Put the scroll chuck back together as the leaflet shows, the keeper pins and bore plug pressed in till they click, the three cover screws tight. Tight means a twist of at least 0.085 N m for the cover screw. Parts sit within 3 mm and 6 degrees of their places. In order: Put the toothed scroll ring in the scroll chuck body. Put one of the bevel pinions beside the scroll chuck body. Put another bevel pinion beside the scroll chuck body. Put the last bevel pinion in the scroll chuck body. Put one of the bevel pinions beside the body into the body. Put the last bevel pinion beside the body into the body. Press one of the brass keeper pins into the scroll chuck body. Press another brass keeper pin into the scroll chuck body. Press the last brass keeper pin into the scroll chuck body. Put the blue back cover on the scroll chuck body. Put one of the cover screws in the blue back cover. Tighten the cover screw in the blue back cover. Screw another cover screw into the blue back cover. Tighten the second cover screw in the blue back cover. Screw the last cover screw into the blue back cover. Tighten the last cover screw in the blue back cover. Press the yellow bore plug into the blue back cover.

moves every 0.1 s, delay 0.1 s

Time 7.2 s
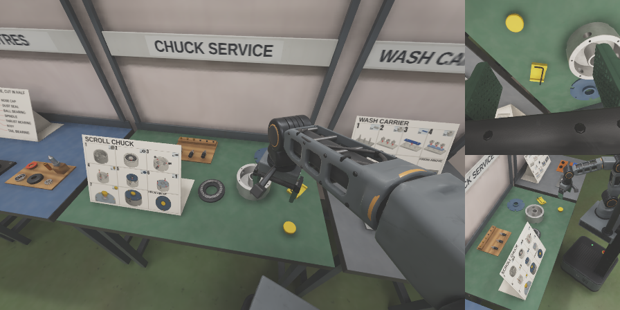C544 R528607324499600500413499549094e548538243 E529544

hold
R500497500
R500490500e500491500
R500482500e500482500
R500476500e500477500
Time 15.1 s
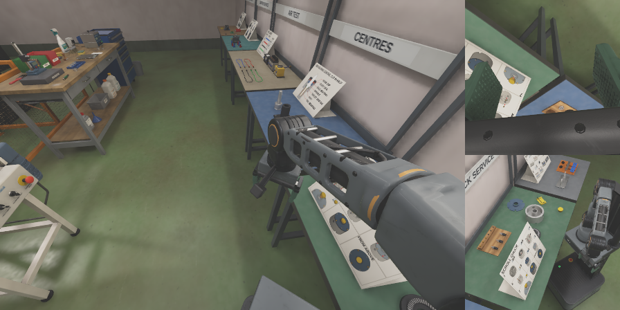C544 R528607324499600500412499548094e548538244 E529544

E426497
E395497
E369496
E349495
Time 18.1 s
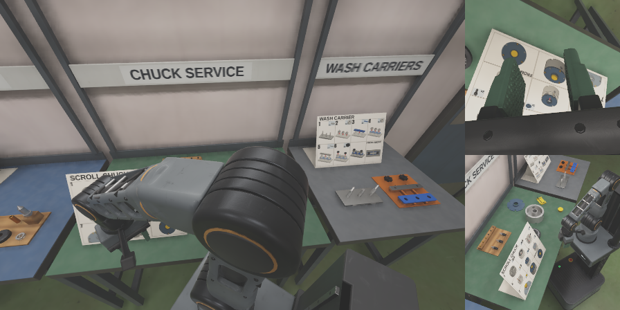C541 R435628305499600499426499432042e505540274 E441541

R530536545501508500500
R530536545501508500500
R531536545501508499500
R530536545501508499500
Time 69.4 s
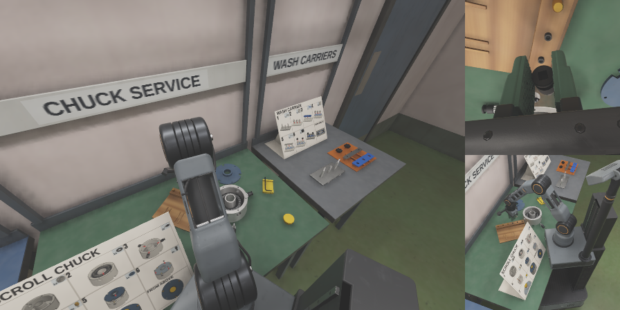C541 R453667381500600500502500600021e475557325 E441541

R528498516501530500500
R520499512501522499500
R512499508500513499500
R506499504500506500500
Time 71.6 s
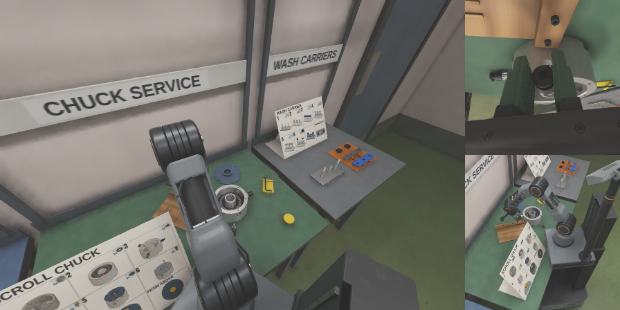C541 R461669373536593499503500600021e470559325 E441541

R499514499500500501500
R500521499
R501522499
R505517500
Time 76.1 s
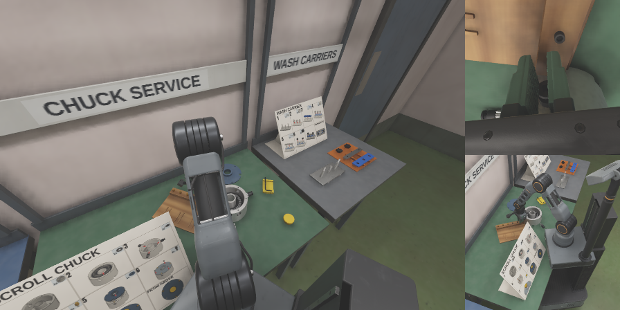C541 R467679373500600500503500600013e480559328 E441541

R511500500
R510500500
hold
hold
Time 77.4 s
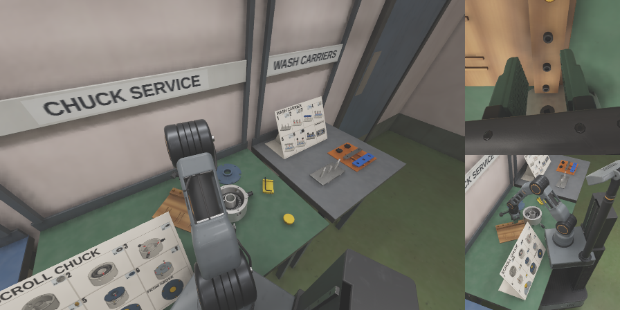C541 R454677380500600500520500598040e474562330 E441541

R473497513500509501500
R482498508500506501500
hold
R497500501501501500500
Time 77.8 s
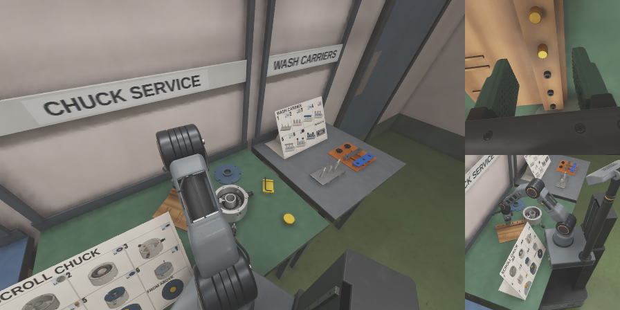C541 R442676386500600499534500594056e469566332 E441541

R500500500
hold
R501500500
R503504499
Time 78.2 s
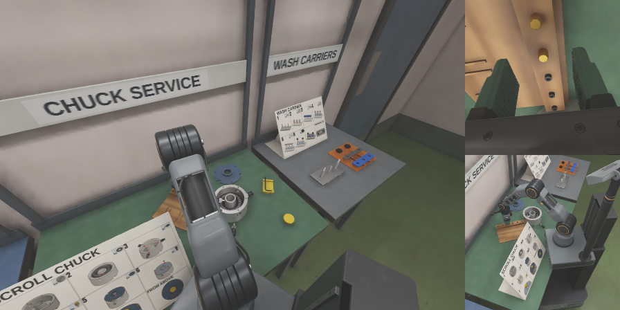C541 R441675386500600500535500594056e469566332 E441541

R507508497
R512515495500501500500
R515520495
R512522495
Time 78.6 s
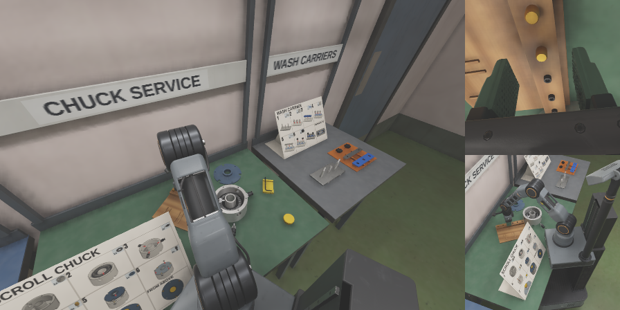C541 R445680385500600500535500594056e469567333 E441541

R506520497
R502516499
R501512500
hold
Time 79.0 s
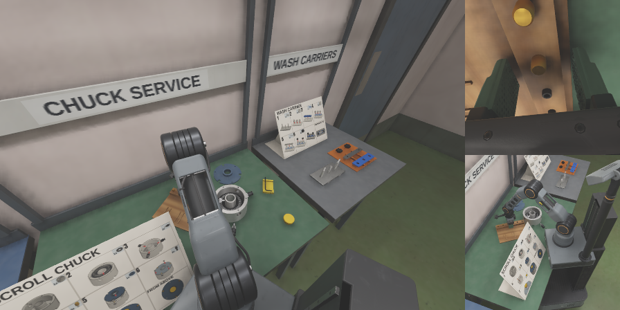C541 R448688384500600500535500593056e469570336 E441541

R500502500
R500500500
R500500500499500500460
R500500500499500500460
R500500500500500500460
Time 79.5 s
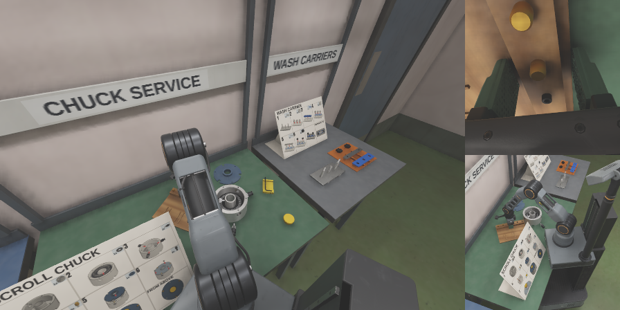C541 R448689384500600500535500594056e469571336 E441541

hold
R500500500500500500460
R500500500500500500460
hold
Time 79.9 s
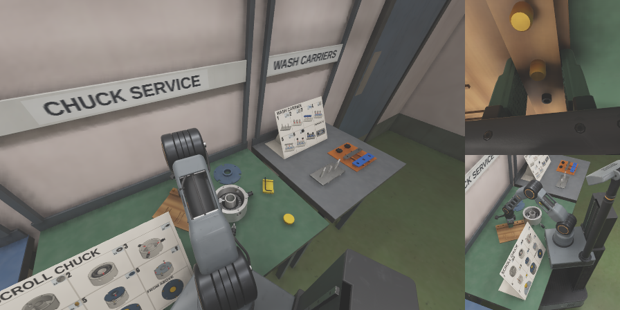C541 R448689384500600500535500594035e469572337 E441541

hold
R500499500
R499498500
R498496501
R497495501
R498495501
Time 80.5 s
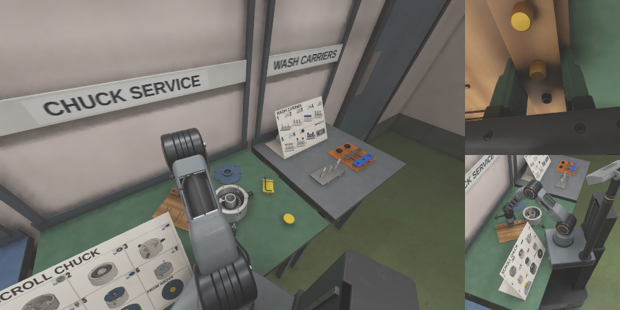C541 R447688384500600500535500593035e469571336 E441541

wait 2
R500498500
hold
R496498500499499500500
R491498500499496500500
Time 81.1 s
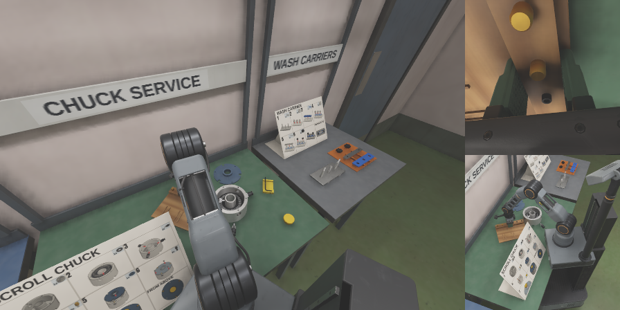C541 R447687384500600500535500594035e469571336 E441541

R482499500500491501500
R474499499500487501500
R469499499499485500500
R467498499499484500500
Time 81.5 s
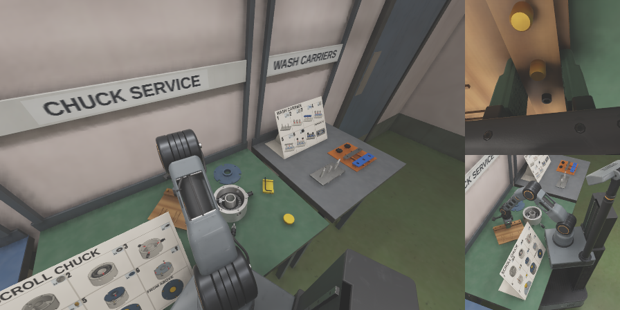C541 R440687384500600500524500597035e465572335 E441541

R466499500500484501500
R466499500500484501500
R467498500499484500500
R467498500499484500500
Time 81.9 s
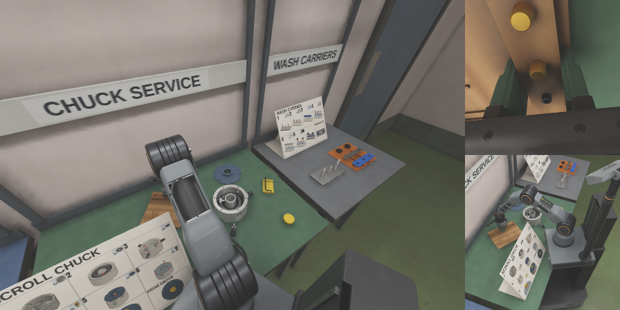C541 R428687384500600500504500600035e459576334 E441541

R467499499500484500500
R467499499500484501500
R467499500500484501500
R467498500499484500500
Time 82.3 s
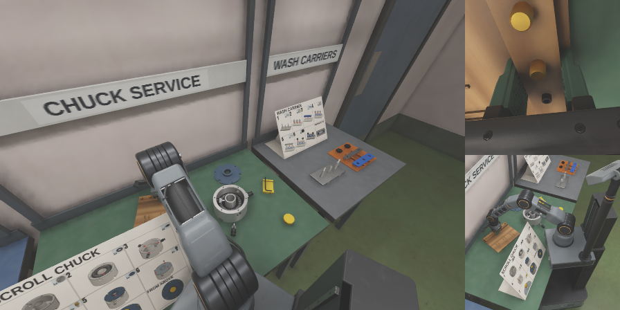C541 R412687384500600500477500597035e452582333 E441541

R467499500499484500500
R468499500500484500500
R474500499500487500500
R484503499500492500500
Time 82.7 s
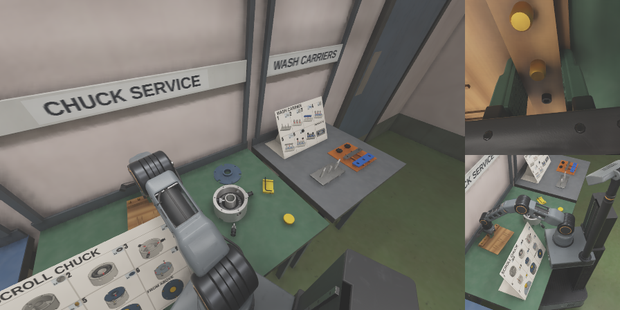C541 R398687384500600500455500589035e446589332 E441541

R492503500
hold
hold
hold
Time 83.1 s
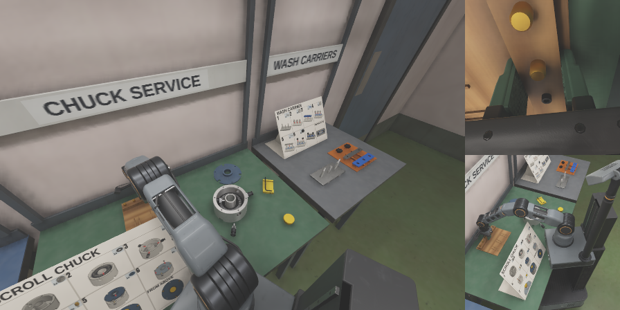C541 R393689383500600500448500586035e443593332 E441541

R500499500
R500500500500499500519
hold
hold
hold
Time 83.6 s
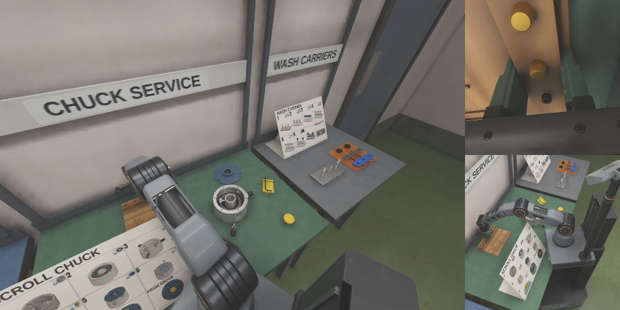C541 R393689384500600500448500585035e443593332 E441541

hold
hold
R500500500
R500494500
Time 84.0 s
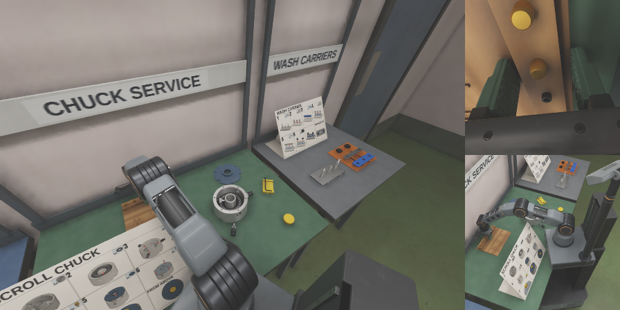C541 R393689384500600500448500585054e443593332 E441541

R501486500
R503475500500499500500
R508470501500495500484
R524474504500484500500
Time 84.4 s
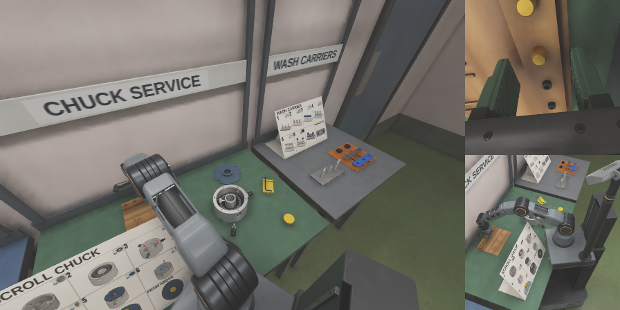C541 R394683383500600500447500585054e444589331 E441541

R542483507499473499500
R555488509499465499500
R560489510499461500500
R562488510499459500500
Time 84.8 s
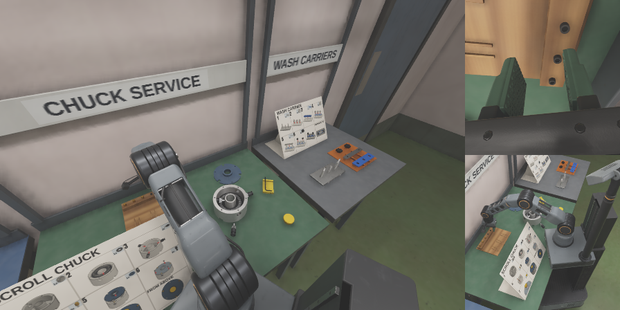C541 R409675386500600500422500562038e453577331 E441541

R561488510500460500500
R561489510500460499500
R561489510499460499500
R561489510499459499500
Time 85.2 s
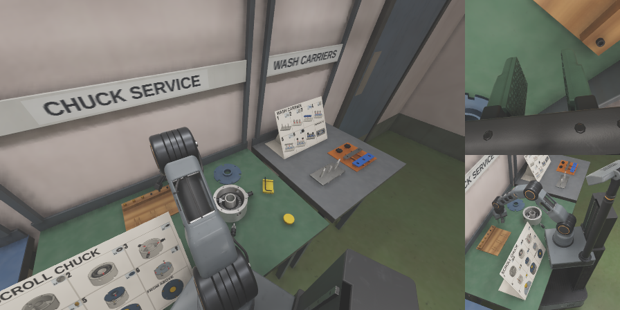C541 R435670390499600500400499509038e467567332 E441541

R562488510500460500500
R561488510500460500500
R562488510499459499500
R561489510499460499500
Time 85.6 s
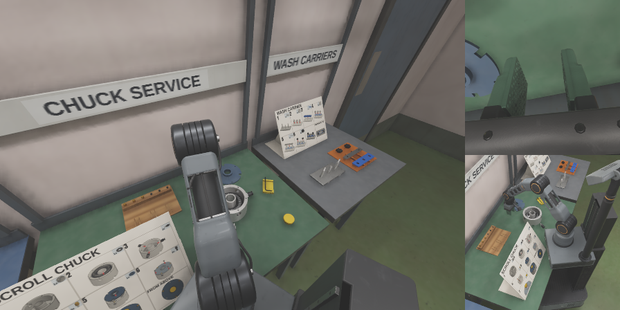C541 R460665395499600500412500452038e480562331 E441541

R562489510500460500500
R561492509500460500500
R562496507500459500500
R561506502500460499500
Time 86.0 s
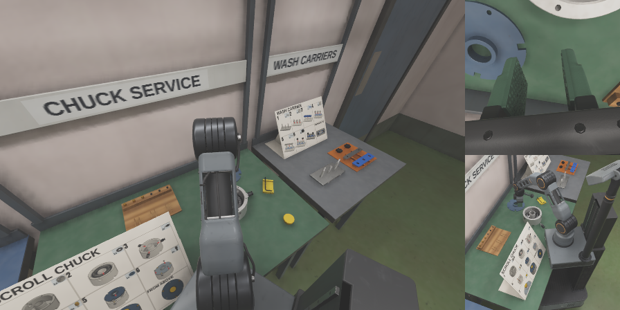C541 R483661398499600500446500416038e491559331 E441541

R561515498500461499500
R557525493499463500500
R552531489499466500500
R544530488500471500500
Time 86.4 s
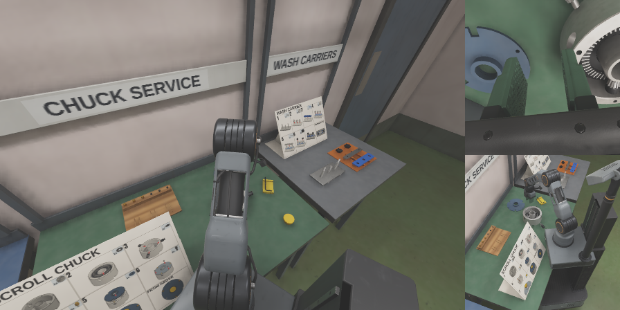C541 R511666398499600500507500400038e503562334 E441541

R535526490501477500500
R524519493501484499500
R514512496500490499500
R506504498
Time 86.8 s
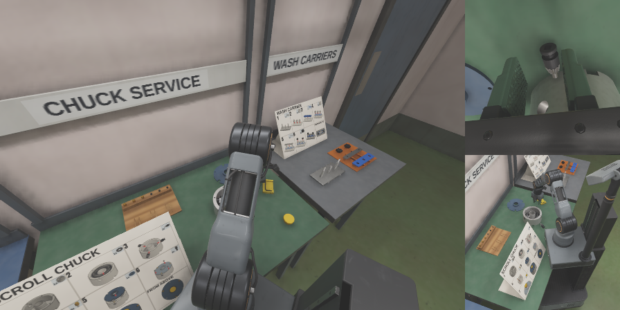C541 R526676394499600500538500408038e511567336 E441541

hold
R500500500
hold
R499501500
R497504499
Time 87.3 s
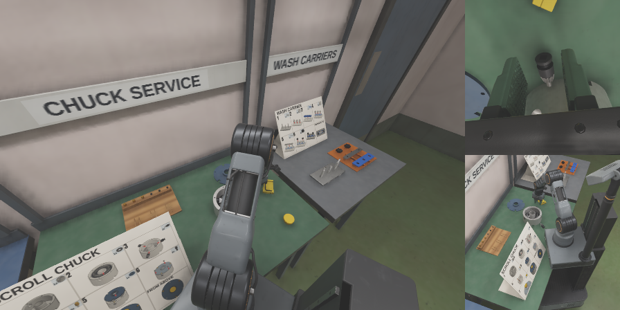C541 R528678393500600500544500410038e512568336 E441541

R495508498
R492514498
R491518498
R494519499
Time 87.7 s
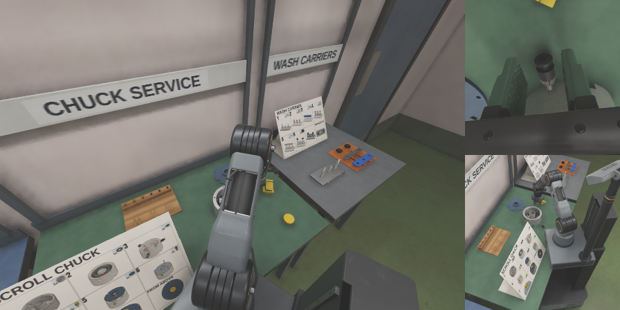C541 R526683393500600500543500410038e511569338 E441541

R497517499
R499513500
R500510500
R500506500
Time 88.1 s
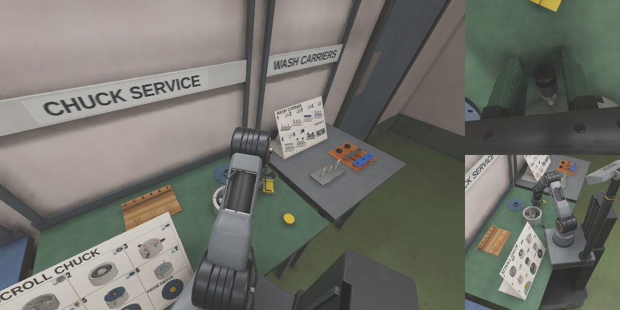C541 R524689392500600500543500410038e511573341 E441541

hold
hold
R500499500500500500462
hold
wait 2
